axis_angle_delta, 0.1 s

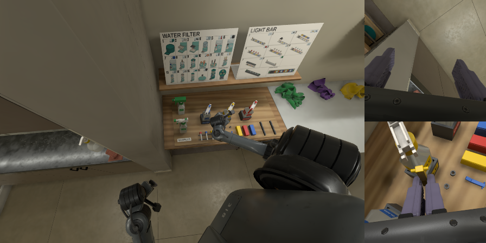R 247 -585 1023, -6 -70 -71, -98 16 -8, 9. L 310 90 1148, 0 0 -100, 0 100 0, 94. Base. Head -50 65. Camera 200 -47 1886, 28 -33 -90, -77 -64 0

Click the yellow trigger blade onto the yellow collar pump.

right position: 0.3 -0.6 0.1; rotation: 0.04 0.86 0.50 4.9; gripper: 0.0
left position: -0.1 0.0 0.0; rotation: 0.37 0.93 0.01 0.1
